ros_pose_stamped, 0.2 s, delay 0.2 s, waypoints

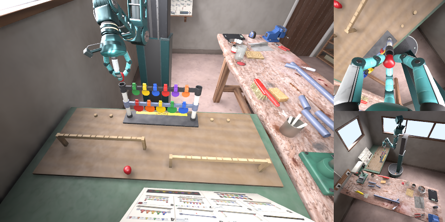R 394 5 275, 0 1 -100, -91 -41 0, 23, tips 0 -21 152, 17 10 151, -18 10 151. Base. Camera 888 318 612, -69 -16 -71, -23 97 1
pose: {position: {x: 0.3940, y: 0.0052, z: 0.2751}, orientation: {x: -0.841, y: 0.541, z: 0.001, w: 0.003}}
gripper: {position: 0.0235}
thumb: {thumb_x: 0.0000, thumb_y: -0.0205, thumb_z: 0.1515}
index: {index_x: 0.0168, index_y: 0.0097, index_z: 0.1513}
middle: {middle_x: -0.0175, middle_y: 0.0101, middle_z: 0.1514}
base: {forward: 0.0000, left: 0.0000, turn_left: 0.000}

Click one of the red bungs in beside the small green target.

pose: {position: {x: 0.3940, y: 0.0055, z: 0.2551}, orientation: {x: -0.841, y: 0.541, z: 0.001, w: 0.003}}
gripper: {position: 0.0087}
thumb: {thumb_x: 0.0000, thumb_y: -0.0096, thumb_z: 0.1469}
index: {index_x: 0.0022, index_y: 0.0015, index_z: 0.1438}
middle: {middle_x: -0.0029, middle_y: 0.0019, middle_z: 0.1436}
base: {forward: 0.0007, left: 0.0000, turn_left: 0.000}
